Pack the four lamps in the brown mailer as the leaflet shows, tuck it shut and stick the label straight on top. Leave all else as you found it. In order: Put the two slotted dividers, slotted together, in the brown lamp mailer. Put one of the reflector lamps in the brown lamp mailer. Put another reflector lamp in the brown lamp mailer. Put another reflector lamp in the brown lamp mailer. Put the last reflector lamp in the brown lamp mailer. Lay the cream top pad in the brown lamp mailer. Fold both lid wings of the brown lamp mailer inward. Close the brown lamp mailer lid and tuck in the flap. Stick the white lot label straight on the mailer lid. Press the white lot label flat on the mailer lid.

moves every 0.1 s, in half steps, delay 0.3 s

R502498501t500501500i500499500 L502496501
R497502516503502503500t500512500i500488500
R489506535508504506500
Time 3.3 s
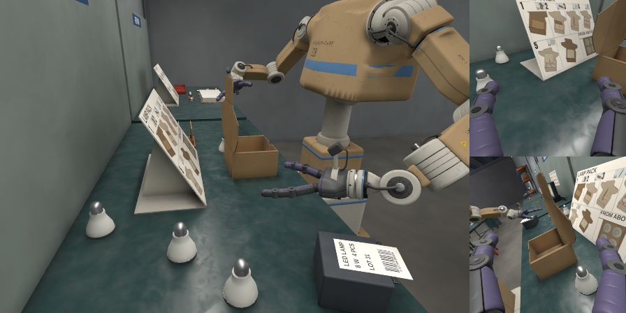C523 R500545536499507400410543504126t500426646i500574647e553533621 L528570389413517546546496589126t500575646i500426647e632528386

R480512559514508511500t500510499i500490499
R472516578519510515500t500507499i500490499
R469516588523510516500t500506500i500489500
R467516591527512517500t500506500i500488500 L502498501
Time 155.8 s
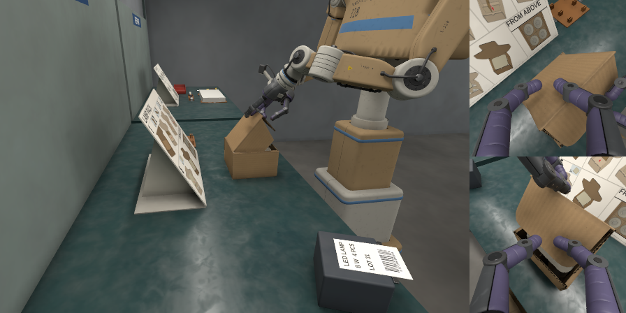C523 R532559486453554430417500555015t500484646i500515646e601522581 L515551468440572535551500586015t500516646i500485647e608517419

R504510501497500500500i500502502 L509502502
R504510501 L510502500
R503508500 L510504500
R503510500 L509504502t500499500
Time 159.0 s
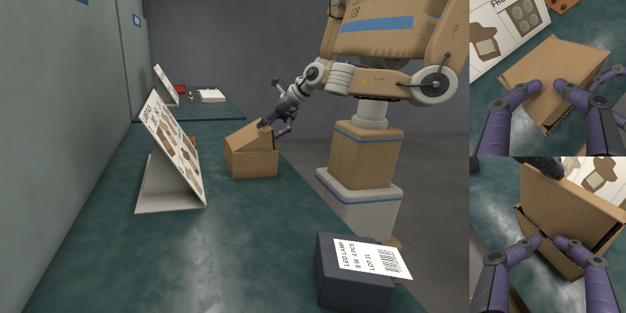C523 R537576487454553429416500555015t500484646i500515647e605522579 L525561470439571536550500586014t500515646i500485647e619521417

R513496503i500498499e501500508 L509508502502500504500
R512496502 L509508502
Ri500499500
hold
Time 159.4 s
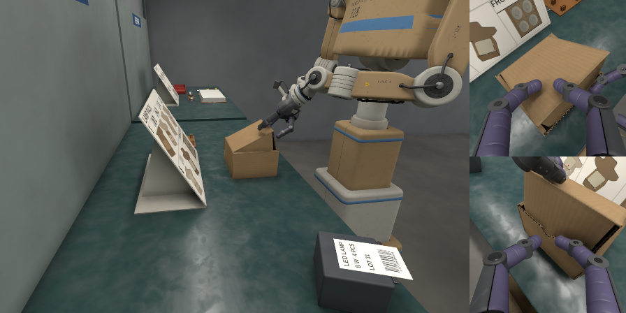C523 R540575488454553429416500555016t500484646i500517647e607522580 L526562470438569536550500586014t500515646i500485647e621521416

Lt500502501
hold
R506496505 L503498500502500501500
R513492519 L504502501
R522488531 L509508502502500504500
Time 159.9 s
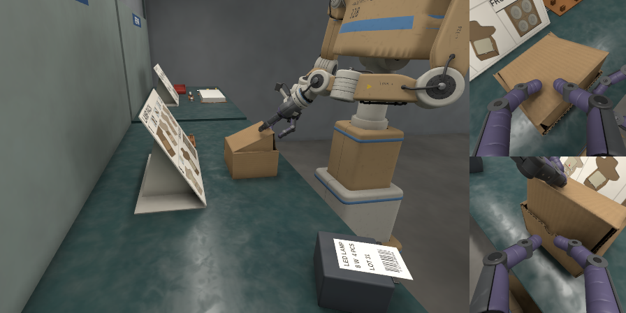C523 R541575488454553429416500555015t500484646i500515647e607522581 L527564470437568537550500586014t500515646i500485647e622521416

R523486535 L510514503502500507500e512500492
R525486536 L512518502504500508500
R522486536 L512522502505500509500
R522486536 L512526502507500511500
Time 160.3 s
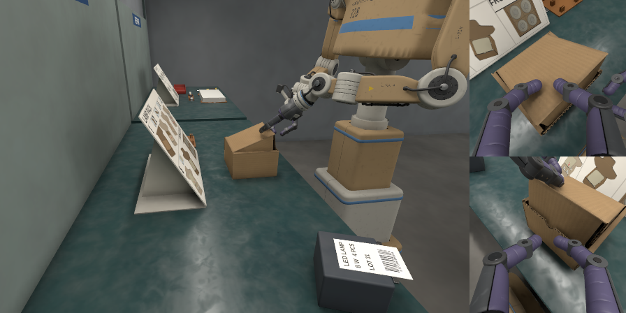C523 R544574492454553429416500555015t500484646i500515647e609522585 L527565470435566538550500587014t500516646i500485647e624522416

R523486535 L512528502507500511500
R521488528 L512526502505500509500t500501501
R513492516 L510520500504500508500
L506518499504500508500
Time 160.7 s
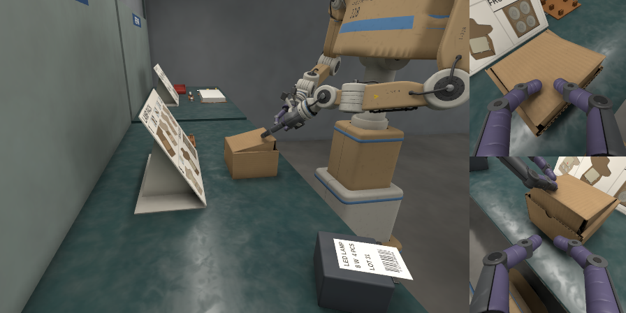C523 R549571500454553429416500555015t500484646i500515647e614519592 L529570471431560540550500586014t500516646i500485647e627522415

L506518499502500507500
L506516499503500505500
L503512500
L503508500
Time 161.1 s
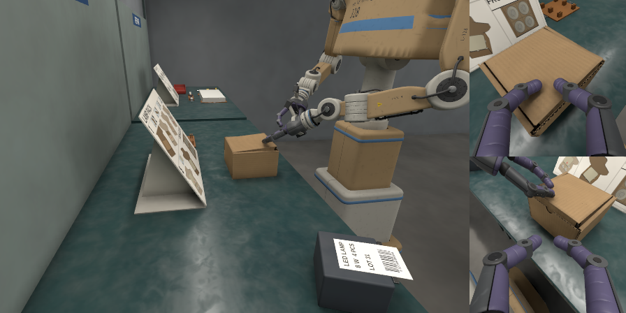C523 R551570503454553429416500555015t500484646i500515647e616517596 L530575471428555542550500586015t500516647i500485647e630522415

L503504500
L503504500
hold
Lt500500499
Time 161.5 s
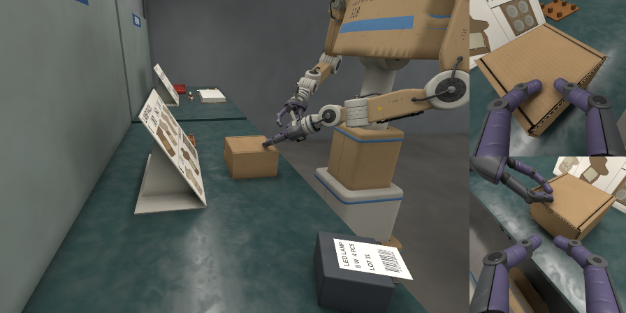C523 R551570503454553429416500555015t500484646i500515647e616517596 L531578471427553543550499586015t500516647i500485647e630523416

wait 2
R507488514505504497500 L509476495t500504500i500495500
R513478529509510495500 L519452490499500502500i500494500
R517468542512514492500 L526442480497502503500i500495500
R518464548513516490500 L531444468495504506500i500498500e532490451
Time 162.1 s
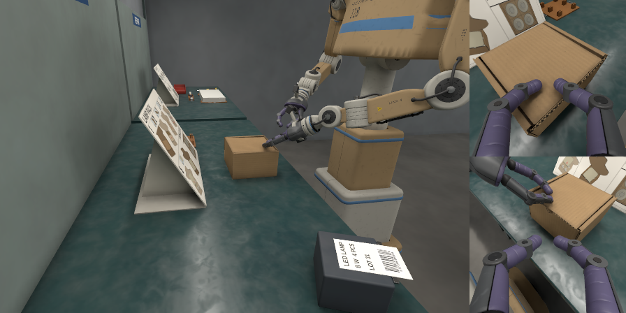C523 R551570503454553429416500555015t500484646i500515647e616517596 L531578471427553543550500586015t500516646i500485647e630523417

R511466543513516490500 L540444448489510514500
R510476529511512493500 L547448430482514522500
R506484515 L553448419478516524500
R503492505501502498500 L551448418477516522500
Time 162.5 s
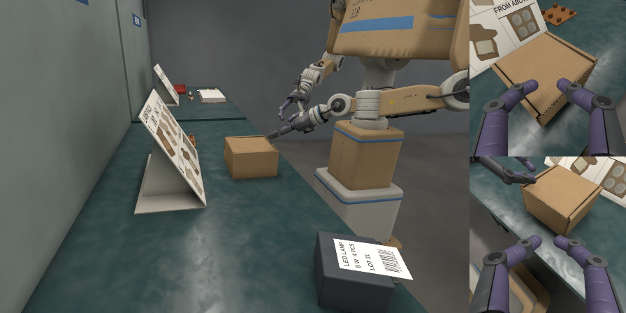C523 R553565512451561438422500562015t500484646i500515647e621514602 L536568467426553542551503586024t500520646i500480647e637521409

R502498501 L543456432479514519500
L531466450485510516500
L516480474
L506492492497502503500
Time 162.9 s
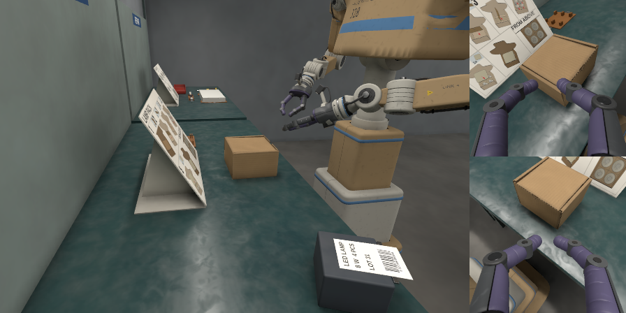C523 R555561516450565443425500566015t500484646i500515647e623513603 L546557451423548543558523578024t500520646i500480647e648513392

hold
hold
hold
B500501500
